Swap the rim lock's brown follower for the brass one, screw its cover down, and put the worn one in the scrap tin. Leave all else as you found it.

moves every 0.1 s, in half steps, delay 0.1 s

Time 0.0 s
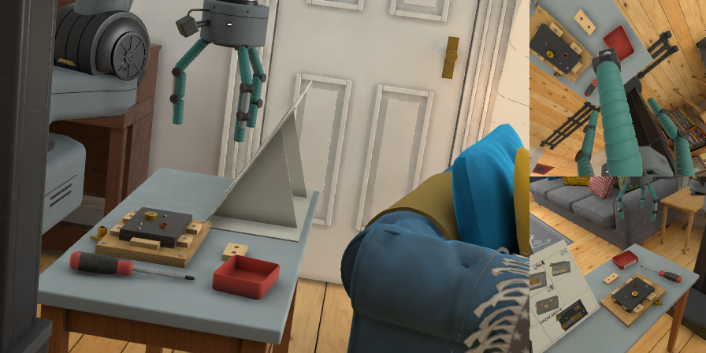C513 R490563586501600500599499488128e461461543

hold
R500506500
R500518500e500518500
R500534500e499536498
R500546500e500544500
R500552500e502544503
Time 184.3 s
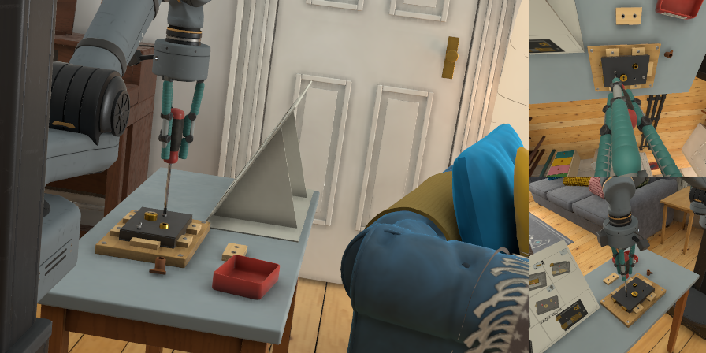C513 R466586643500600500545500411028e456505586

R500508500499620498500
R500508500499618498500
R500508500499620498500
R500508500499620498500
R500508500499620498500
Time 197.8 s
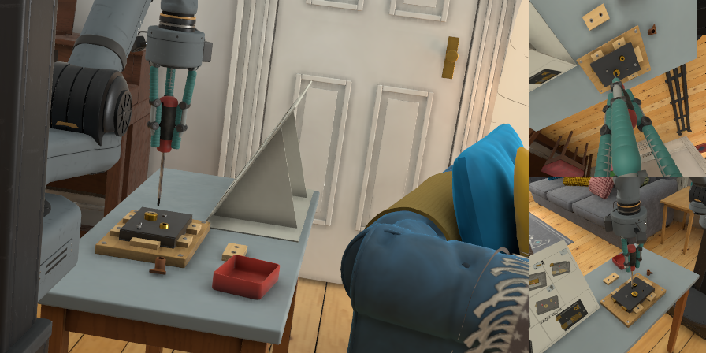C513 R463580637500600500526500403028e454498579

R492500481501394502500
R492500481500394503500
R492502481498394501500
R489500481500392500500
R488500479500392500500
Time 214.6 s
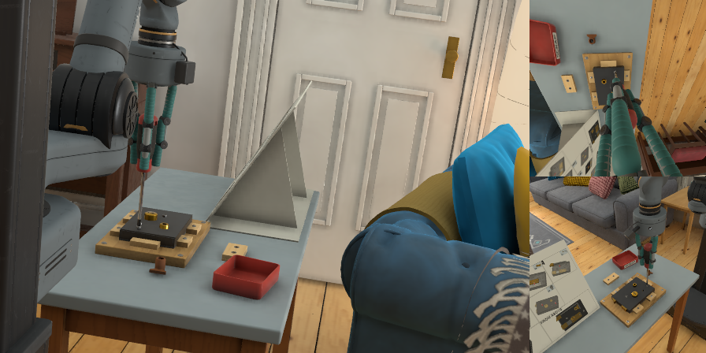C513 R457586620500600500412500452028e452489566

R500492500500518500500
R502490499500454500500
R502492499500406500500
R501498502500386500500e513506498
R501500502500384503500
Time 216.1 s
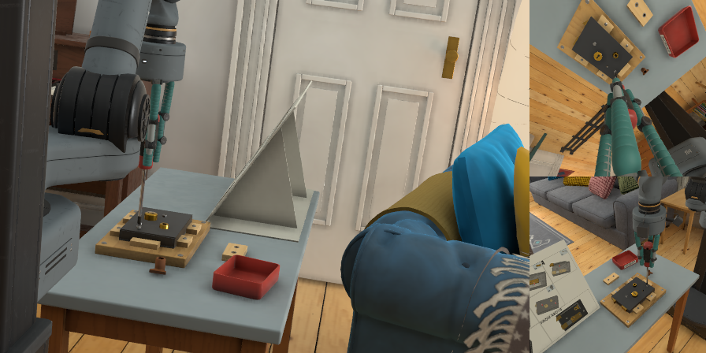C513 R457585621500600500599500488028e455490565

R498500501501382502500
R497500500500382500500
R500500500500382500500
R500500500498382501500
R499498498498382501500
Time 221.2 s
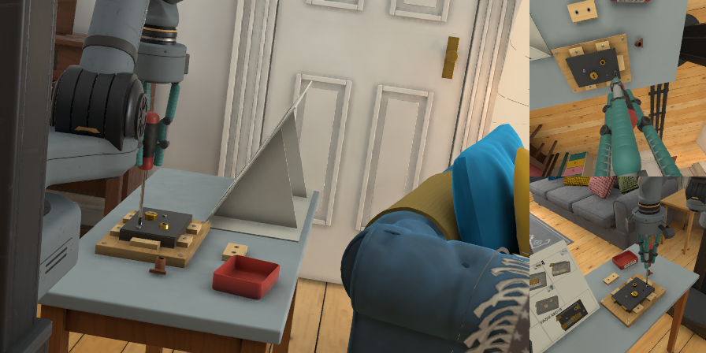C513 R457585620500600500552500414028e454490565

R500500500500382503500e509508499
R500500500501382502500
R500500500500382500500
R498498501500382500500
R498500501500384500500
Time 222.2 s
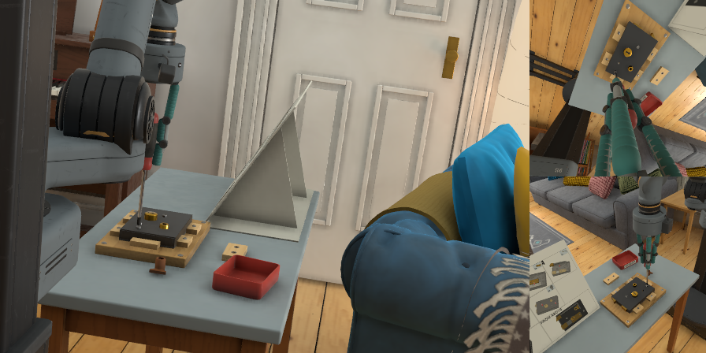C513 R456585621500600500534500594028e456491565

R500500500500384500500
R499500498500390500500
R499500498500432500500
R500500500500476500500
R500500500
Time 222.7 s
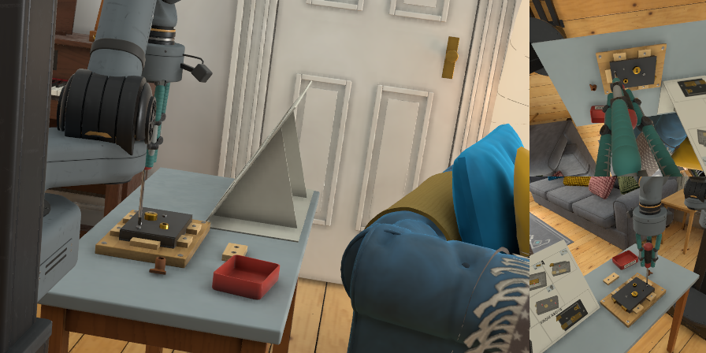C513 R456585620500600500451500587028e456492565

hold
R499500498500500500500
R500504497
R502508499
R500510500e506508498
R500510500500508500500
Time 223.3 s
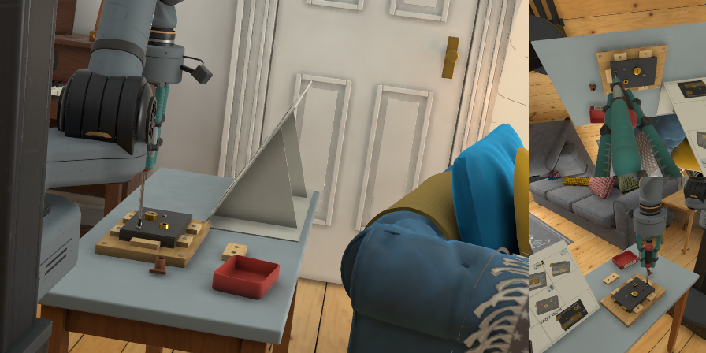C513 R456586620500600500450500587028e456492565

R502510499500550500500
R501510502498594501500
R501508502497614500500
R501508502499618498500
R500508500499620498500
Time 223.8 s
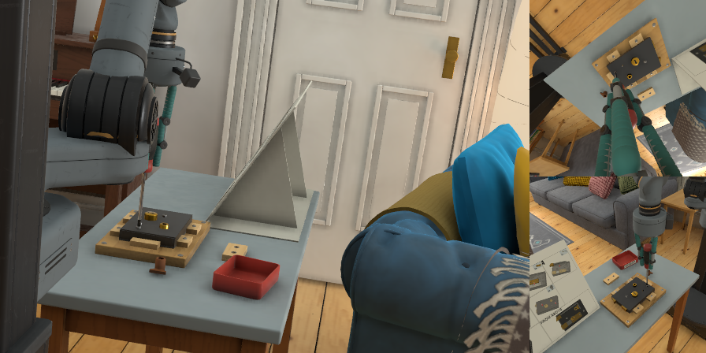C513 R456586620500600500506500600028e457492565

R503508500500620500500
R503508500498620501500
R503508500498620501500
R500508500499620498500
R502508499499620498500e501504502
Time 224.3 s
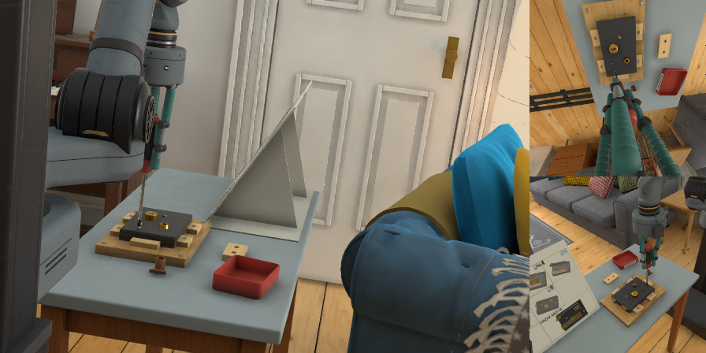C513 R457586621500600500593500537028e456491565

R502508499499620498500
R502508499500618500500
R502508499500618500500
R502508499497620500500
R502508499497620500500
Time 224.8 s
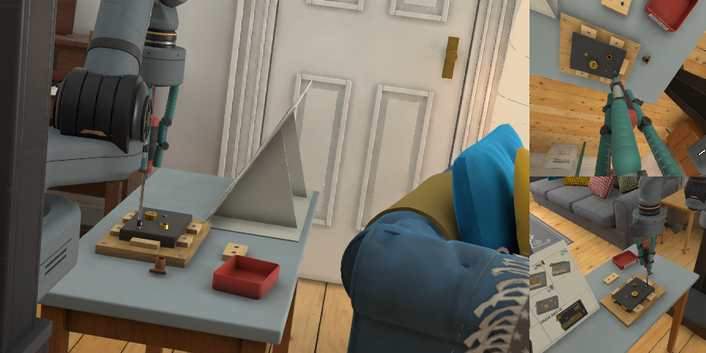C513 R457586620500600501574500433028e455491565

R499508498499620498500
R499508498499620498500
R499508498499618498500
R499508498499618498500
R499508498499620498500e500502503
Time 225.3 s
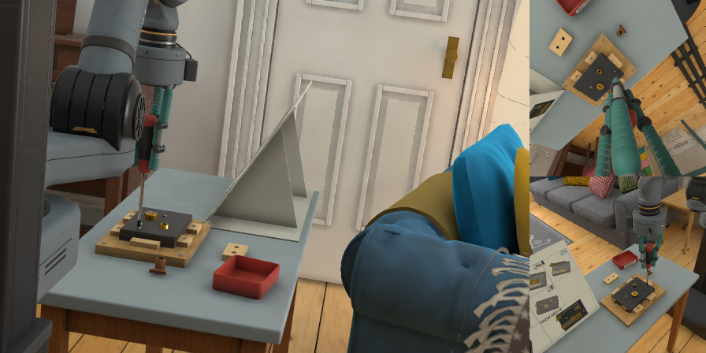C513 R457587620500600500472500404028e454490566

R500508500500620500500e500502503
R500506500498612501500e496500505
R500500500497572500500
R498492501499518498500
R502490499500456500500
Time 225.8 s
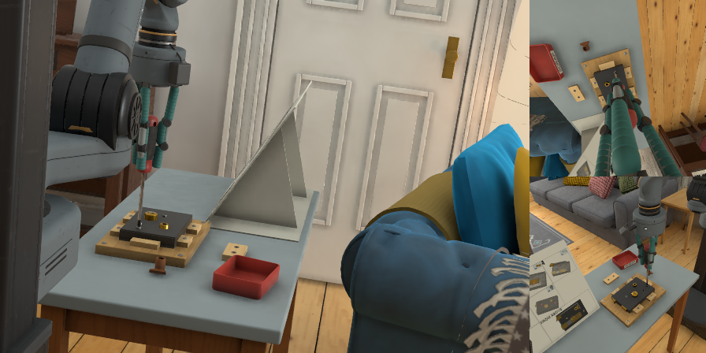C513 R457587620500600500405500469028e453489566

R502492499500406500500
R501498502501386502500
R501500502501382502500
R502500499501384502500
R500500500500382500500
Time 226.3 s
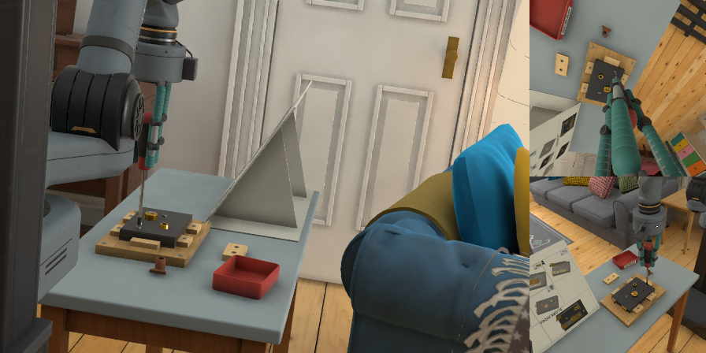C513 R457585620500600500455500410028e454489565

R501500502500382500500
R500500503500382503500
R500500500500384503500
R500500500501382502500
R498498501501382502500
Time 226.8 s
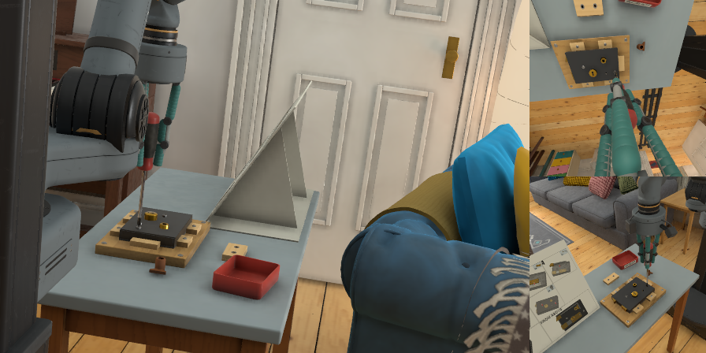C513 R457585620500600500561500421028e455490565

R500498503500382500500
R500500500500382500500
R500502500500384500500
R498500501501382502500e508508497
R498500501501382502500
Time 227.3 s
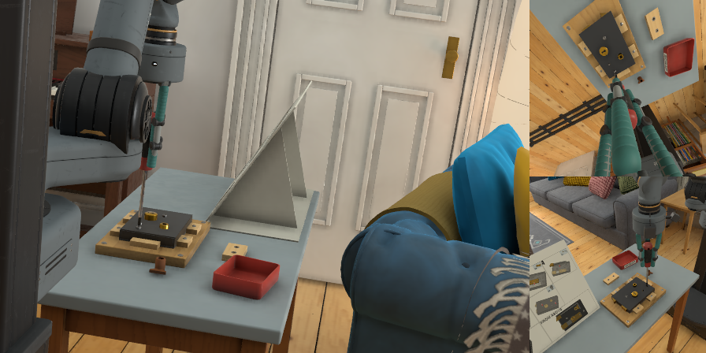C513 R457585620500600500598500521028e455491565

R499500498500382500500
R499500498500382500500
R497500500498382501500
R500498500498382501500
R500500500500382500500
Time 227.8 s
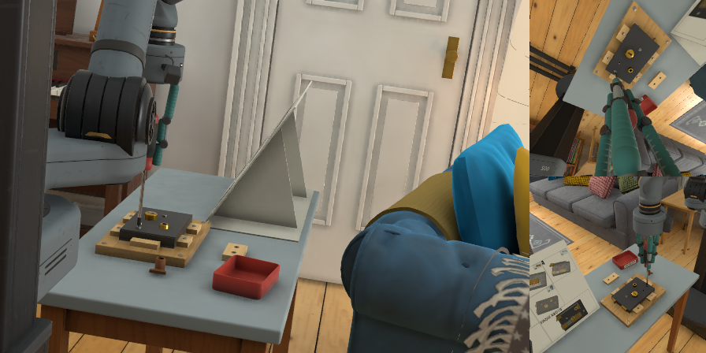C513 R456585620500600500524500597028e456492565

R499500498501390502500
R500500497500432500500
R502498499500476500500
hold
hold
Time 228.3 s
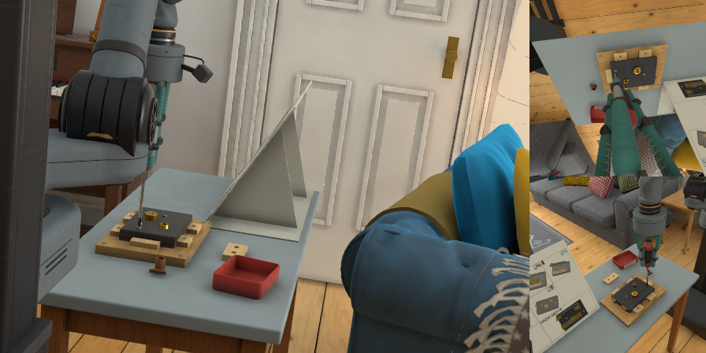C513 R457585620500600500451500587028e457492564

R500506503
R500510503
R500510503
R500508500502508499500
R501510502502548499500
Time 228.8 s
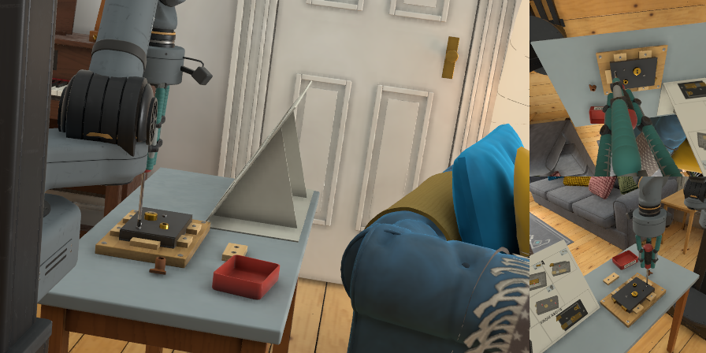C513 R456586621500600500451500587028e456493565

R502510503500594500500
R502508503500614500500
R501508502500618500500e504504502
R501508502500620500500e506504501
R503508500500620500500e502502503
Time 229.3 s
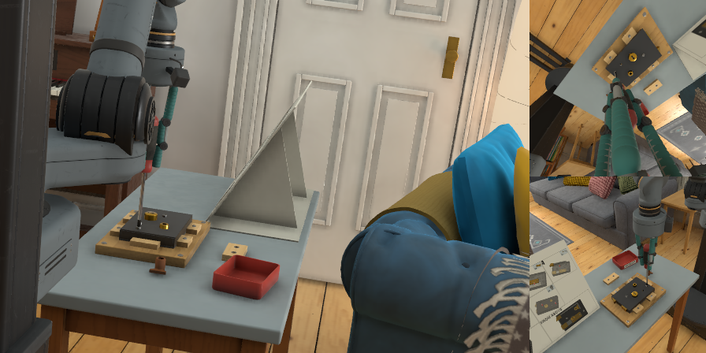C513 R456587621500600500529500596028e456493565

R503508500500618500500
R501508502500618500500
R501508502499620498500
R501508502500620500500
R502508499500620500500
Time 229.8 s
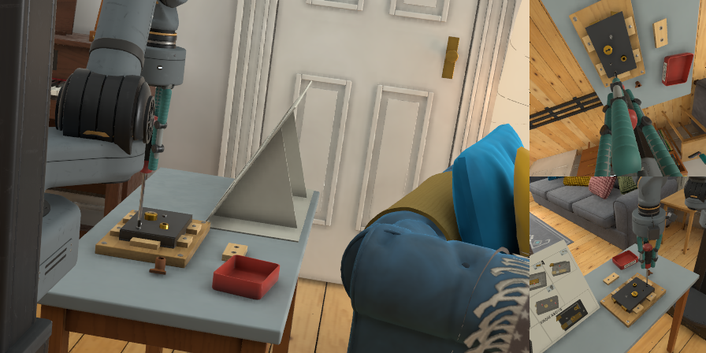C513 R457587621500600500599500515028e456492566

R502508499502618499500
R500508500499618498500
R501508502499620498500
R500508500500622500500e503502500
R502508499502620499500
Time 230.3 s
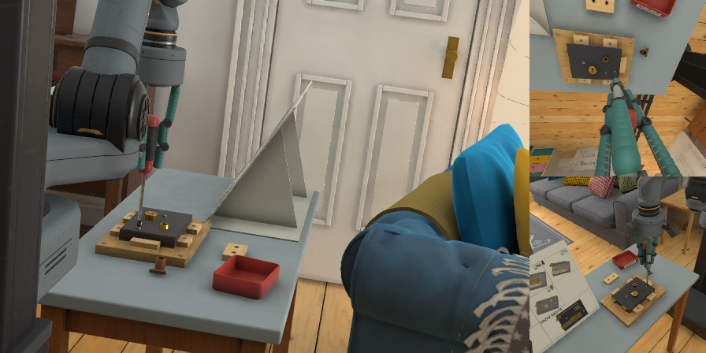C513 R457587621500600499557499418028e455491566

R502508499502620499500
R500508500500618500500
R498508501499618498500
R498508501499620498500
R498508501499620498500
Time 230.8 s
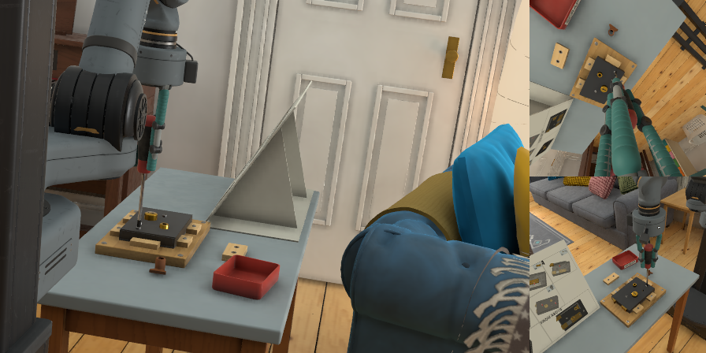C513 R457587620500600500450500413028e454490566

R500506500500612500500
R500500500500568500500
R501492502500518500500
R501490502500456500500
R500492500502406499500
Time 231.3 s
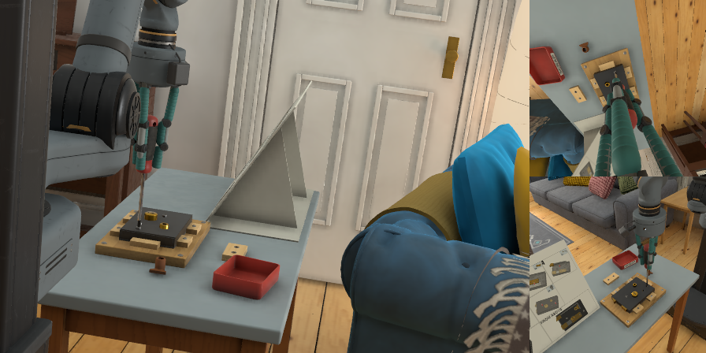C513 R457586620500600500405500469028e453489566

R502498499500386500500e511506495
R501500502501384502500
R503500500500384503500
R500500500501382502500
R498500501501382502500
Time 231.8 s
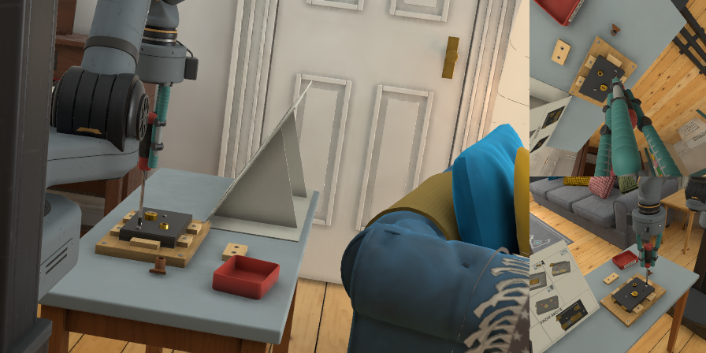C513 R457585620500600500476500403028e455490565

R501500502500382500500
R501500502500382500500
R500500500498382501500
R500500500500382503500
R500500503501384502500
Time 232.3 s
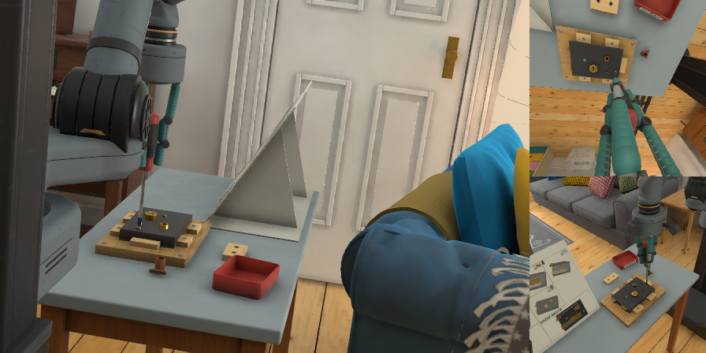C513 R457585621500600500578500437028e455491565

R500500503501382502500
R498498501500382500500
R497500500500382500500
R497500500500382500500
R500500500500382500500
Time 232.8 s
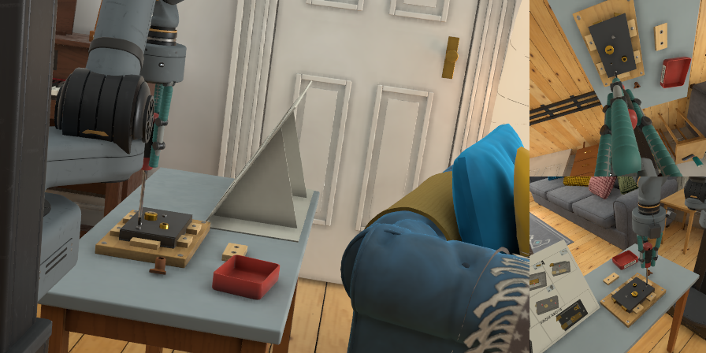C513 R457586621500600500591500542028e456491565

R500500500500382500500e506508498
R499500498498384501500
R500500497500382503500
R500500500501382502500
R499500498500390500500
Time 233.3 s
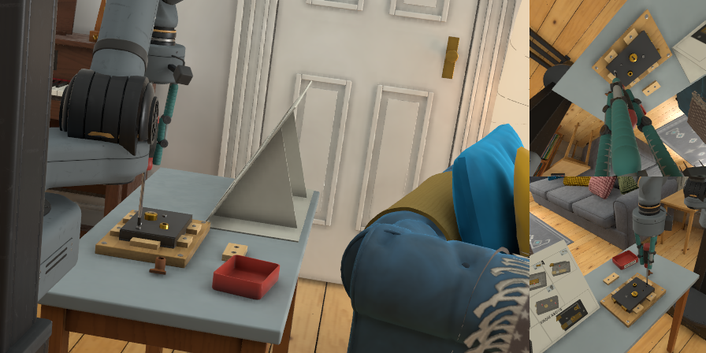C513 R457586621500600500502500600028e457493565

R499498498500432500500
R500498500500476500500
hold
hold
R500506500
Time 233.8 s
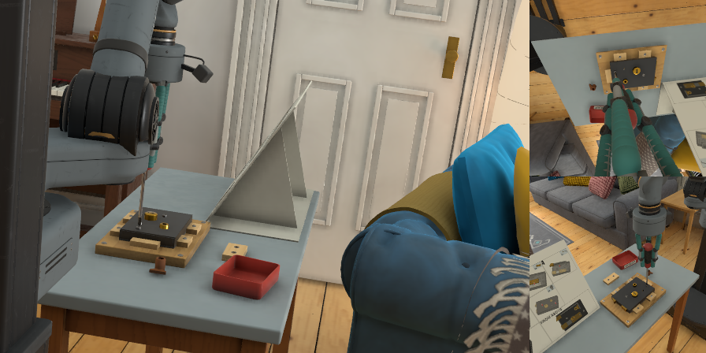C513 R457585621500600500450500587028e457493565

R500510500
R500510500
R500510500500508500500
R500510500502550499500
R501510502500594500500
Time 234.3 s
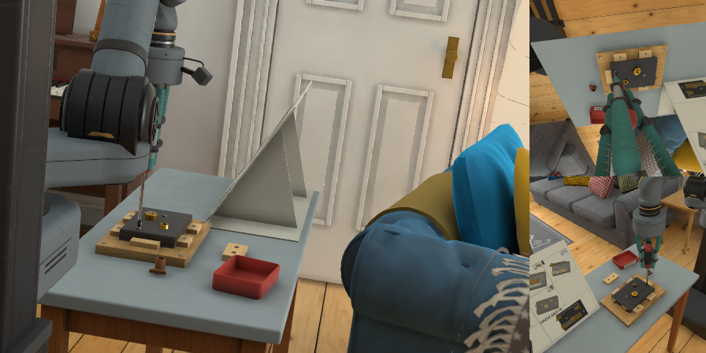C513 R456587620500600500453500588028e457493565

R501508502500614500500
R501508502499618498500
R501508502499618498500e501506502
R504508502500620500500
R503508500500620500500
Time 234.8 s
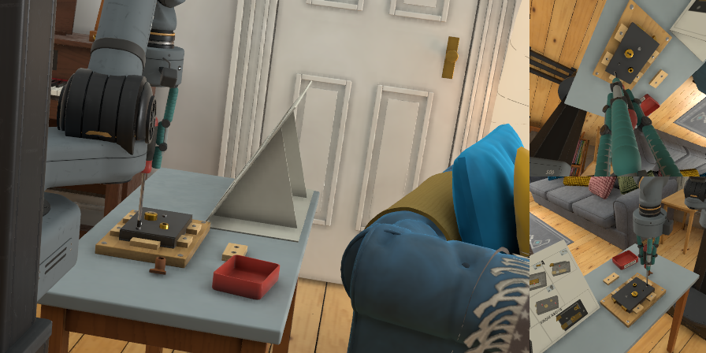C513 R456587621501600500549500587028e456493565

R503508500500618500500
R501508502499620498500
R503508500499620498500
R502508499500620500500
R502508499502618499500
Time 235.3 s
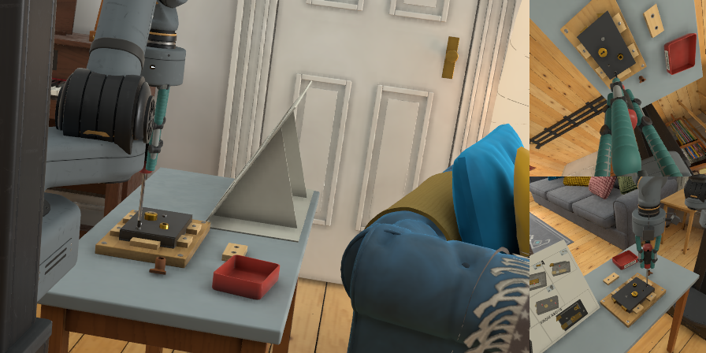C513 R457587621500600500600500493028e456492566

R502508499499620498500
R501508502499620498500
R500508500499620498500
R502508499500620497500e502502499
R500508500500620500500e502502499
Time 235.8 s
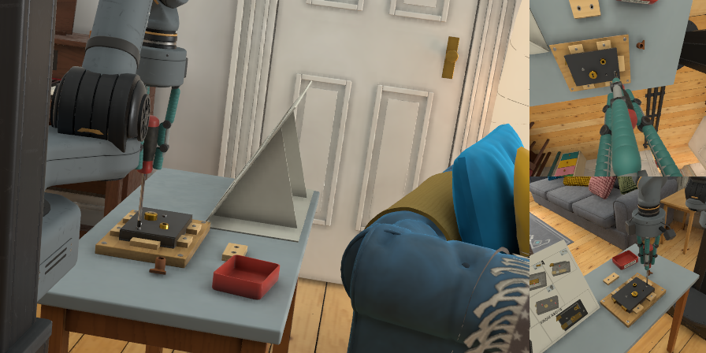C513 R457587620500600500537500407028e455491566

R502508499500610500500e498498501
R500508500499570498500
hold
hold
R500508500500502500500
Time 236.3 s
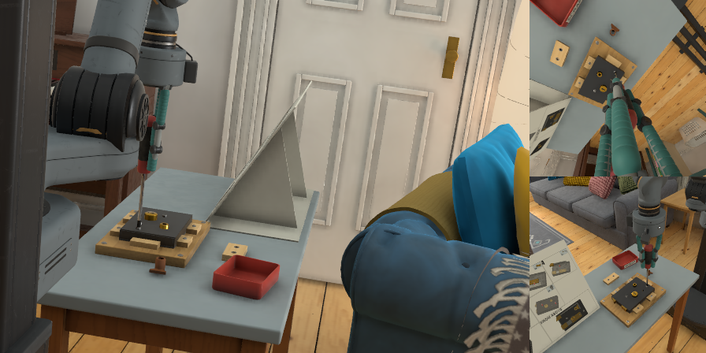C513 R457587620500600500464500407028e455491566

R500508500500510500500
R500508500500552500500
R500508500499596498500
R498508501499616498500
R498508501499612498500
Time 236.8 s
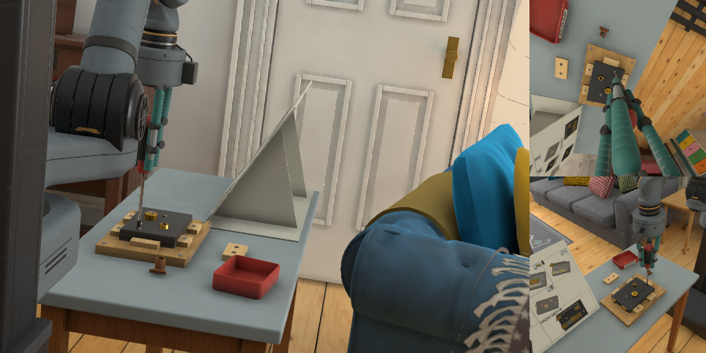C513 R457587620500600500433500426028e454490566

R500508500500572500500
R501508502500528500500
hold
hold
R500504500
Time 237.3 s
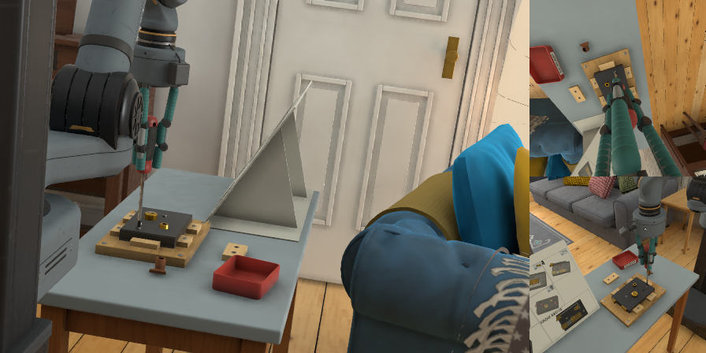C513 R457587620500600500405500468028e453489566

R500502500500506500510
R500502500500504500504
R502498499
R503482498
R508464497
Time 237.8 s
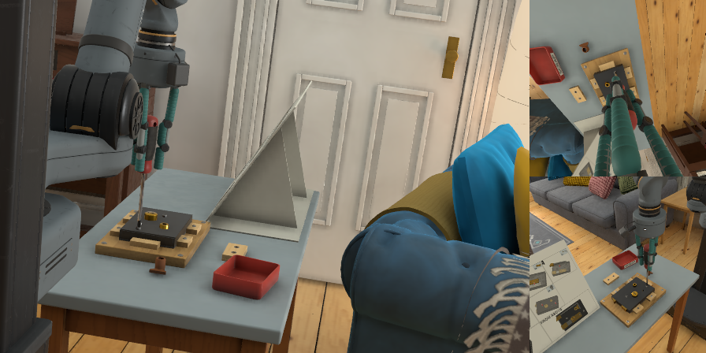C513 R457587620500600500405500469033e453489566

R510458493
R510460490
R509470491
R508480494
R503490498
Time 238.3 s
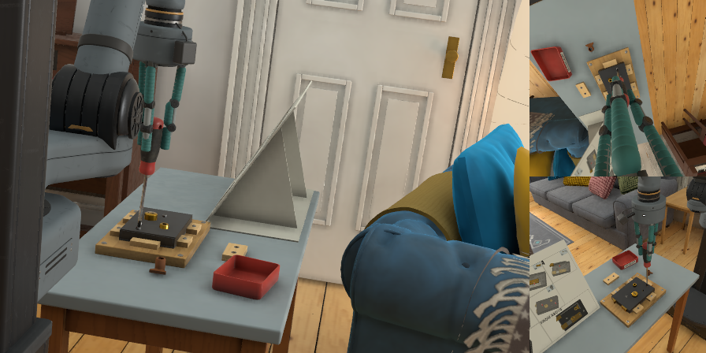C513 R459577618500600500405500470033e454487561

R500496500500500500496
R500500500
hold
hold
hold
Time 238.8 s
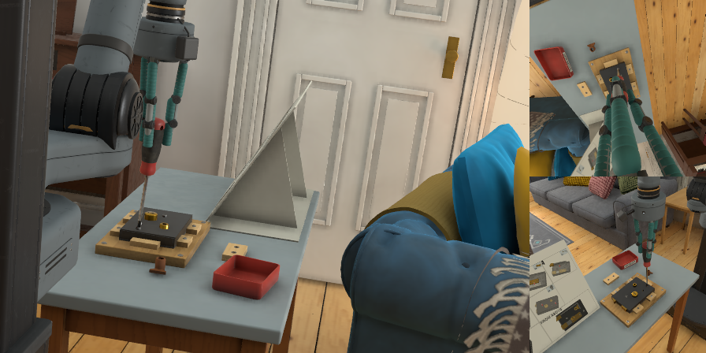C513 R460576618500600500405500470032e454486561

hold
R500478500
R500456500500498500500
R503456498500484500500
R508472497499466498500
R515488497499444498500
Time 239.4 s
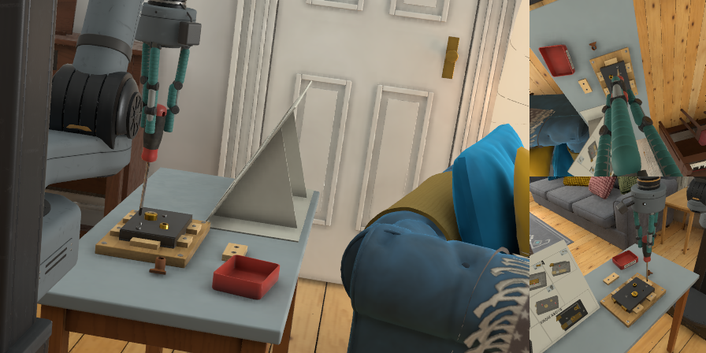C513 R460569617500600500406500465032e454485559

R517496496499424498500
R518500495499408498500
R517500496499400498500e517506493
R514502495499398498500
R510502493498396501500
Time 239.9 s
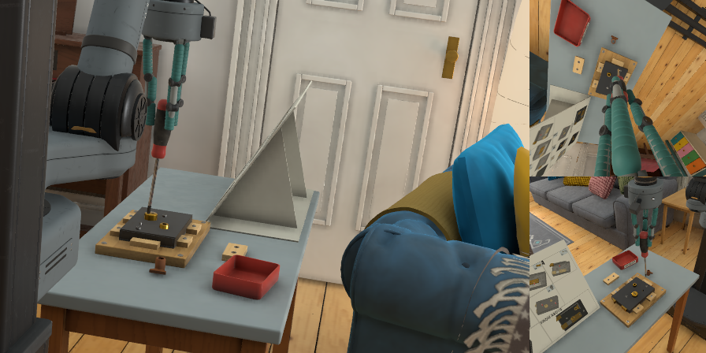C513 R464567616502600500454501411032e456486558

R507500493497398500500
R503500490496398498500
R501502487496398498500
R500502486496396501500
R497502482494396499500
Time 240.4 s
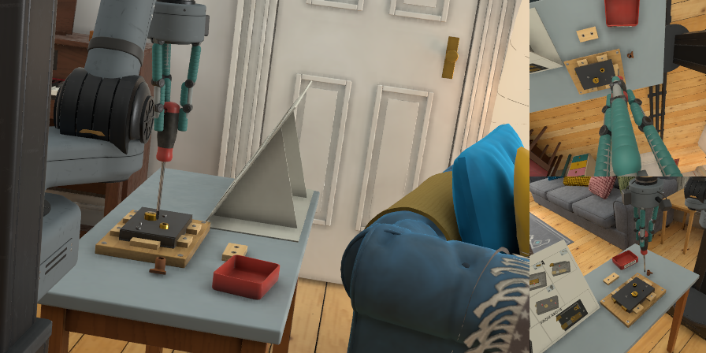C513 R466568614505600500548498413032e458486556

R498502480494398499500
R497502475494396499500
R499502471493396500500
R501502470493398500500
R501502467492398499500
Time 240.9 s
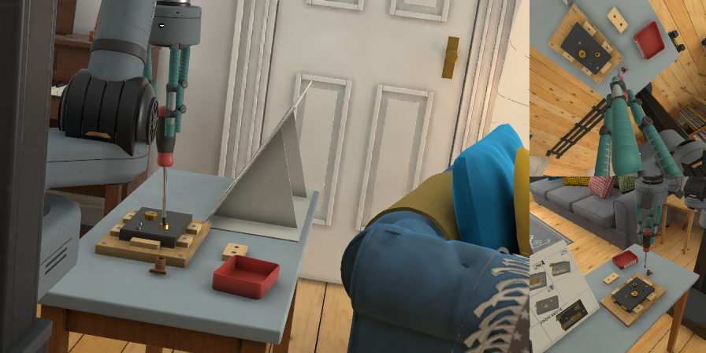C513 R465568608506600500600494493032e458484550

R503502463492396499500
R501504460491400494500
R483518456485414476500
R461536452484436453500
R440558457485464434500e415510533
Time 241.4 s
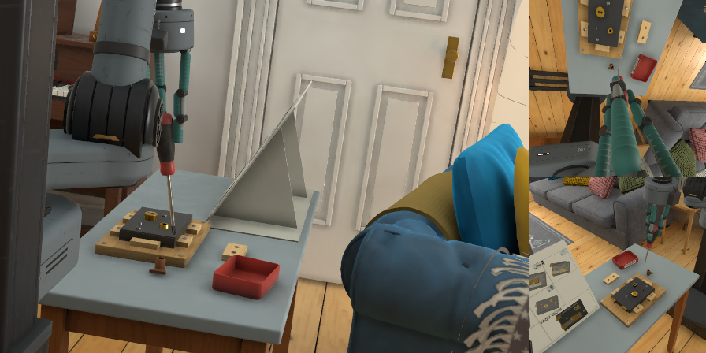C513 R465570597515599500564490576032e456481541

R436572465492490427500
R447576474497498433500
R461576479499500447500
R477576482499500464500
R488572486499500478500
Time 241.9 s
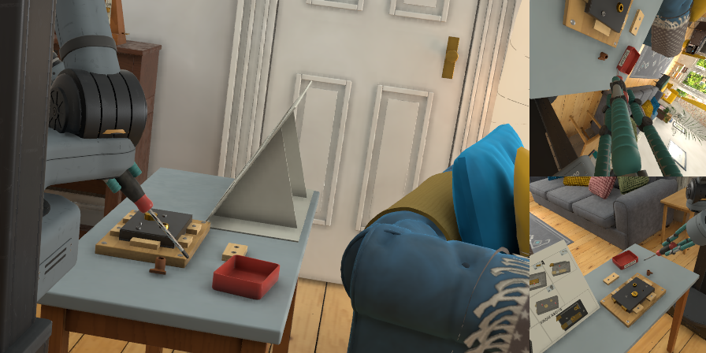C513 R450590588570572498538465586032e424492560

R495556493500500493500
R494542499500500500500
R487538499
R476546500
R472554502
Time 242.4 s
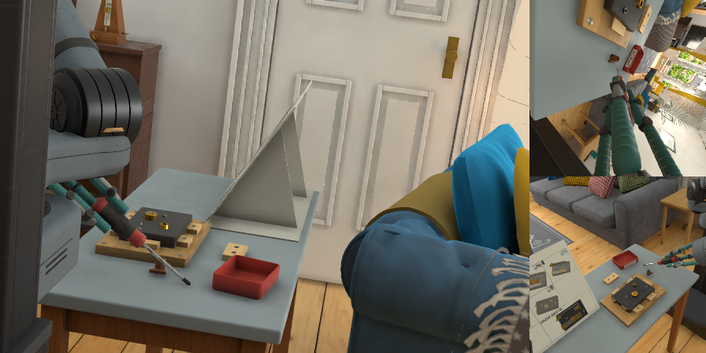C513 R448605586577563498534461586033e410505569

R476558505
R482558503
R486554500
R488544501
R493534500
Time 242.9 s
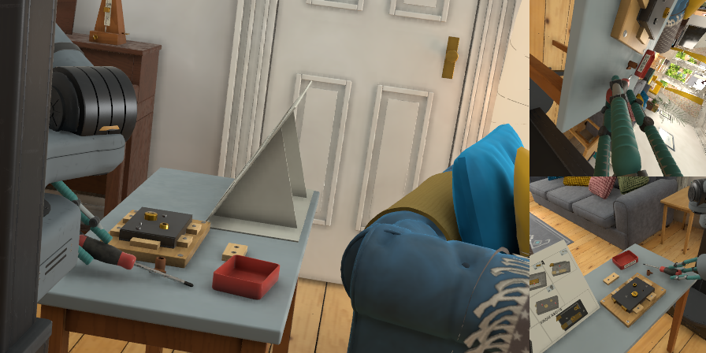C513 R442619586579561498532461586036e400519574

Re513506494
R500508503
hold
hold
R500504503500498507510
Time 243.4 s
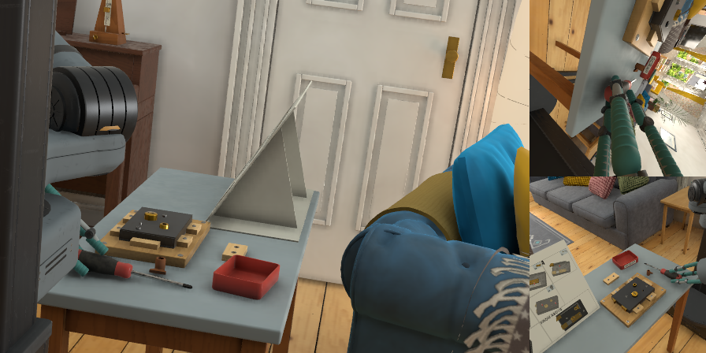C513 R441622586579562498533461586036e399522574

R500502503500498507514
R500500503
R500498503
hold
R500498500
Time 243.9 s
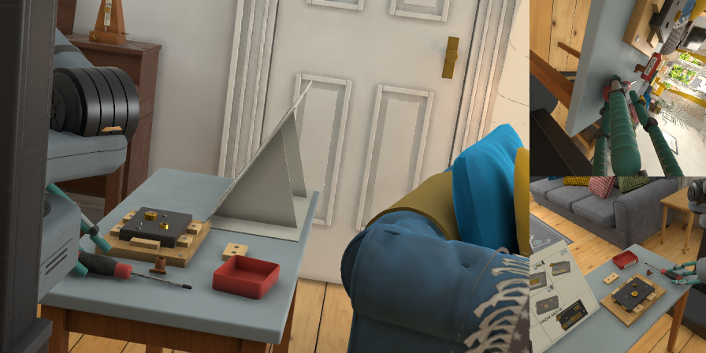C513 R441622587577564498533462586049e400520574

R500498500
hold
R498496501
R490474500
R480450499
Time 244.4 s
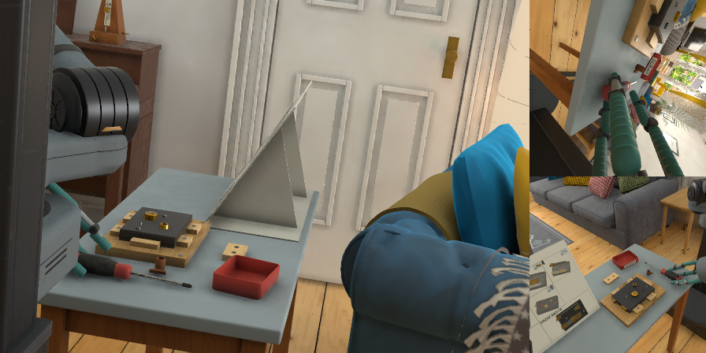C513 R441622587577564499534462586050e401519573

R480440499504502502500
R488446504506506505477
R506464505514512512500
R525486507521522519500
R544502510529534531500
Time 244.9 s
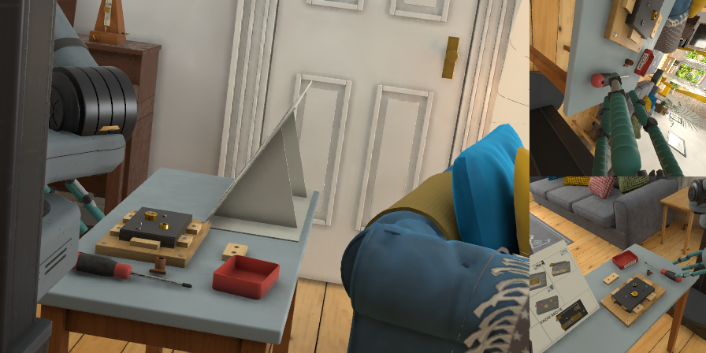C513 R438609587573569499540459582045e406507568

R560508516536544541500
R569512518536554548500
R572512518534560552500
R570512519529564551500e637478462
R567510519520564549500e626492467
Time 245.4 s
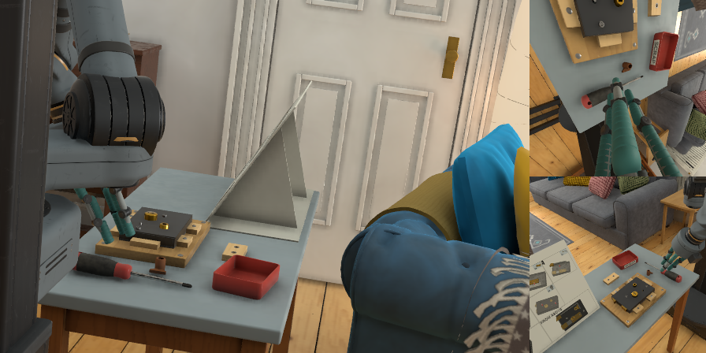C513 R454611592540592499584464541027e439496560

R559506517514556544500
R548506515511546536500
R534506513506534525500
R523502508503522518500
R510502503501510509500
